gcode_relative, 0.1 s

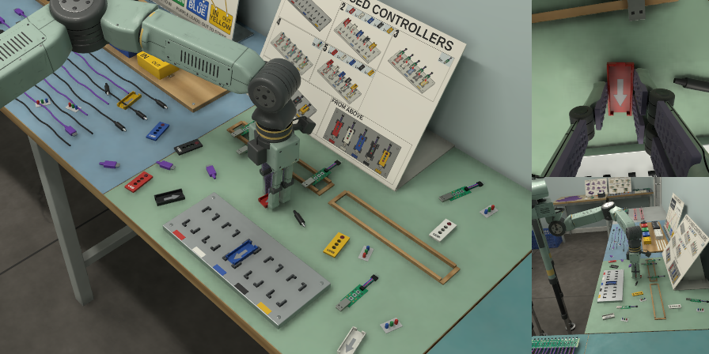R 563 -483 22, 0 0 -100, -52 -85 0, 23. Base. Camera -350 -854 1006, 66 28 -69, 39 -92 0

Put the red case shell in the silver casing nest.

G91 G1 X-1.7 Y1.4 Z10.1 A0.0 B0.0 C0.0 S17.7
